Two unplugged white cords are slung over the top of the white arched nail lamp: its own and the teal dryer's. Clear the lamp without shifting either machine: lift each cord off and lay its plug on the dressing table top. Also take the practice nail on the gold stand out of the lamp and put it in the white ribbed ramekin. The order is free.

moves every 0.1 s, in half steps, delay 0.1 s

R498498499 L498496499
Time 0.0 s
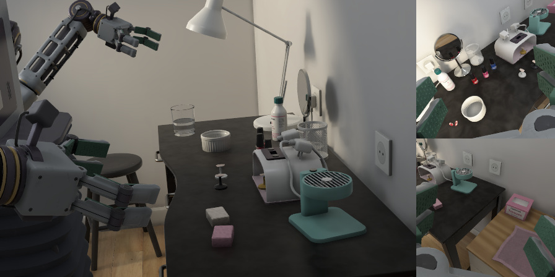C516 R469563428571532562557524422112e361607432 L454553682582539459456499410112e346593656

L506498492502496501500
L517502480503490502500
L534508463508482503500
L548510446509474504500
L562514434511468505500
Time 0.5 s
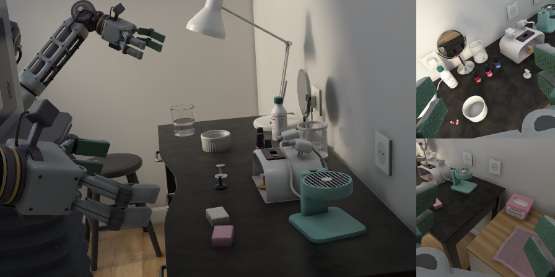C516 R469563428571532562557524422112e361607432 L461555675586543471467502406112e344593654

L570516427511466505460
L575516423509468504500
L574516425508470503500
L574518425506474502500
L572518426503478502500
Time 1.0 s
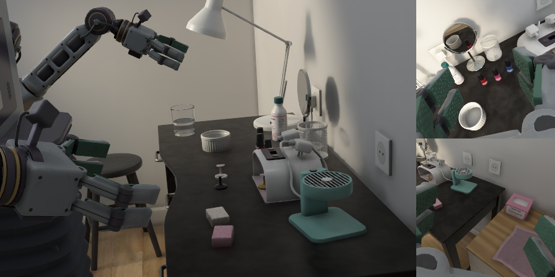C516 R469563428571532562557524422112e361607432 L480560656588548498493509401072e346589660

L569516431500482503500
L564516438499486504500
L557516445498488506500e579466544
L548514453498490506500e573468535
L540510462497494505500e560460533
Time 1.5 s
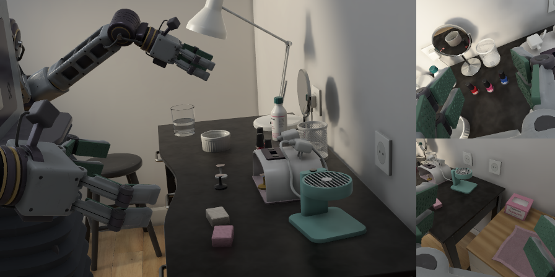C516 R469563428571532562557524422112e361607432 L495565642585551509505508400072e361581670

L532508469497496505500e548446537
L530508472497496505500e547442534
L530508472498496506500e554460521
L531510473498496506500e558486505
L531512473497498508500
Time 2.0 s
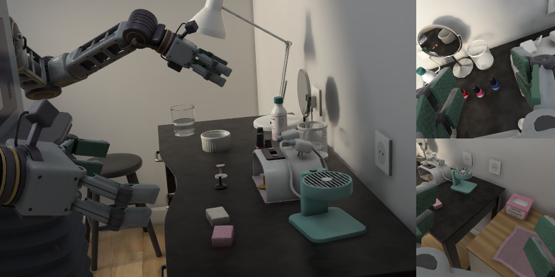C516 R469563428571532562557524422112e361607432 L505568633582556512510507401072e378570678

L531510473494498508500
L530510472494498508500
L534514470496498509500
L543520464495496514500
L552524458494496515500
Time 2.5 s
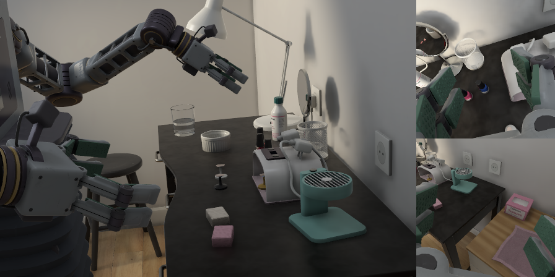C516 R469563428571532562557524422112e361607432 L514573625576564512512504401072e395576671

L561530455492496521500
L570538454490496527500
L573544456490494532500
L567548464492494531500
L553540477493496527500
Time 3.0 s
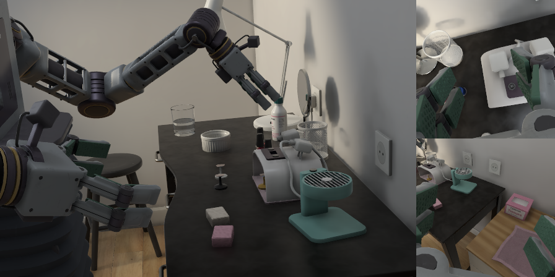C516 R469563427571532562557524422112e360607432 L532584614557581510516501401072e421580655

L537528487496498519500
L521514495497498510500e530488482
Le513490495
L499498502
hold
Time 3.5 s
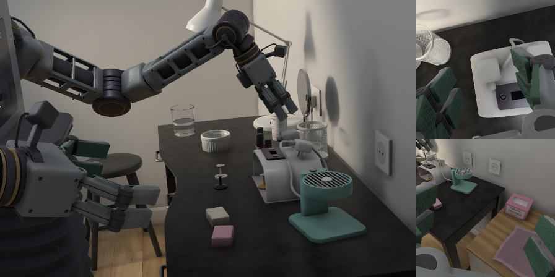C516 R469563427571532562557524422112e360607432 L538588612549587509518501402072e428578650

hold
hold
L498498503499500502500
L497496505
hold
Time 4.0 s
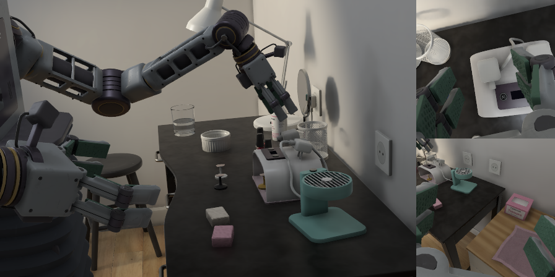C516 R469563427571532562557524422112e360607432 L538588612548587509518500402072e428578650

hold
L497496500
hold
L499498502500500500481
L504508501
L512522501501502498500
L520536502500504497500
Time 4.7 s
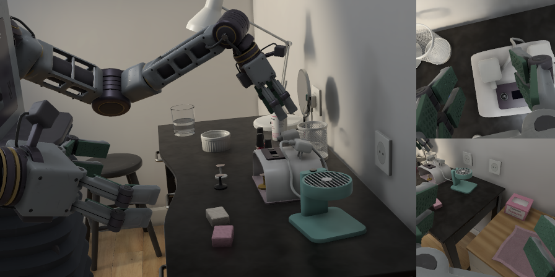C516 R469563427571532562557524422112e360607432 L539589612548587509518500402054e428578649

L527544504498504499500
L527542504500504500500
L524536505
L519528504
L513522502
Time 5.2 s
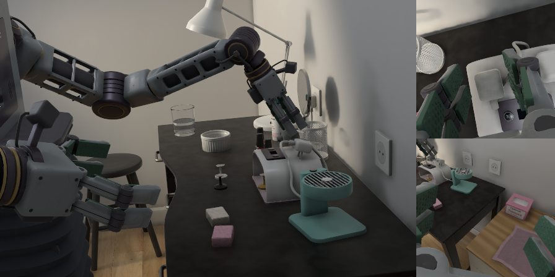C516 R469563427571532562557524422112e360607432 L546600613549587508515500401053e429580647

L506510502
hold
hold
L499498502498500499460
L499498502500500500460
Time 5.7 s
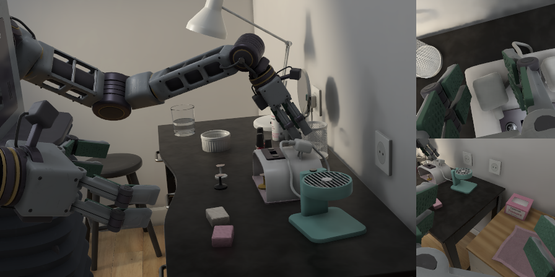C516 R469563427571532562557524422112e360607432 L547602613549587507515500401053e429580646

L499498502500500500460
L497500500500500500460
hold
hold
hold
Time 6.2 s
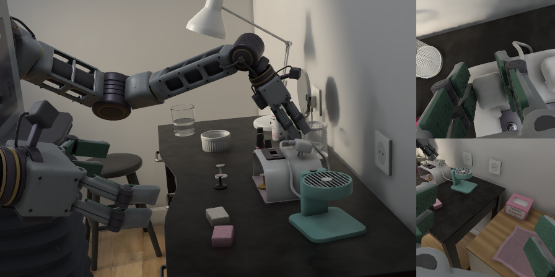C516 R469563427571532562557524422112e360607432 L547602613549587507515500401035e429580647

L502500501500498500500
L505498503498496499500
L510494507497494498500
L516490509495492497500
L521486508493490495500
L526484509492490494500
